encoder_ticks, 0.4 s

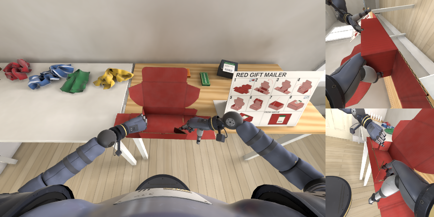R joints 8 48 -32 115 78 -55 -23, 369 -129 837, -20 28 -94, 53 84 13, 72, tips 15 -13 123, 15 105 124, 6 44 74, -10 40 66, -21 39 60. L joints -1 42 -37 117 31 -20 -65, 464 111 844, 85 -6 -52, 2 100 -7, 0, tips 11 -41 124, 17 -51 125, 6 -45 63, -10 -43 56, -22 -42 51. Torso joints 730. Base. Head 0 55. Camera 121 0 1431, 57 0 -82, 0 -100 0
2137,2599,1680,3358,2935,1419,1785,72,15,-13,123,15,105,124,6,44,74,-10,40,66,-21,39,60,2036,2526,1630,3381,2397,1818,1307,0,11,-41,124,17,-51,125,6,-45,63,-10,-43,56,-22,-42,51,730,0,0,2048,2048,2673

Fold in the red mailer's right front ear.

2132,2590,1671,3358,2959,1410,1781,73,15,-12,124,15,108,123,6,44,74,-10,40,66,-21,39,60,2038,2526,1621,3368,2398,1826,1301,0,22,-80,101,26,-12,99,6,-45,62,-10,-43,56,-21,-41,51,730,0,0,2048,2047,2673
